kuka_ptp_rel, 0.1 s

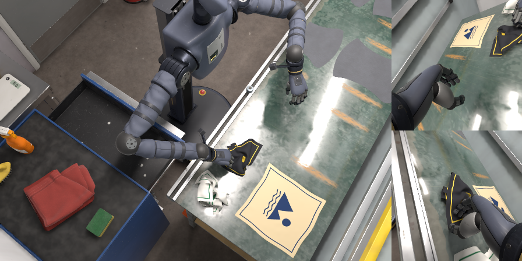R joints 3 84 -40 122 63 -26 -1, 371 -306 20, 0 -1 -100, 74 67 -1, 28, tips 15 27 124, 21 69 125, 4 69 125, -12 69 122, -27 72 109. L joints 57 42 -61 121 53 -74 31, 485 82 163, 0 0 -100, -78 63 0, 35, tips 15 -22 124, 21 -71 125, 4 -72 125, -12 -73 121, -28 -74 109. Torso joints 710. Base. Camera 573 -770 1581, -23 31 -92, 82 57 -2

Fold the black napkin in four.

R: PTP_REL {A1 0.01, A2 -0.33, A3 -0.01, A4 -0.12, A5 -0.26, A6 -0.16, A7 0.05}
R: GRIP(23.2)
R: SET_thumb({thumb_x 0.0, thumb_y 9.3, thumb_z -1.0})
R: SET_index({index_x 0.0, index_y -2.7, index_z 0.0})
R: SET_middle({middle_x 0.0, middle_y -1.5, middle_z 0.0})
L: GRIP(34.8)
